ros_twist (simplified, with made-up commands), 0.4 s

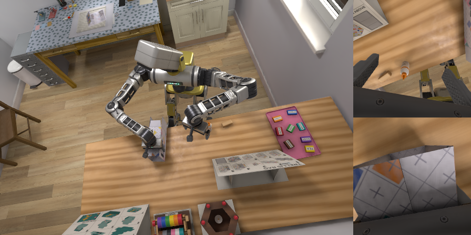R 491 -56 73, 9 2 -100, 18 -98 0, 83. L 411 194 272, 0 0 -100, -31 -95 0, 110. Base. Camera 747 310 1178, -40 -23 -89, -21 96 -16

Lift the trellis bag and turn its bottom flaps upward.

right_twist: {linear: {x: -0.004, y: 0.004, z: 0.032}, angular: {x: 0.06, y: 0.07, z: -0.09}}
right_gripper: {position: 0.077}
left_twist: {linear: {x: 0.000, y: 0.000, z: 0.000}, angular: {x: 0.00, y: 0.00, z: 0.00}}
left_gripper: {position: 0.110}
cmd_vel: {linear: {x: 0.000, y: 0.000}, angular: {z: 0.000}}
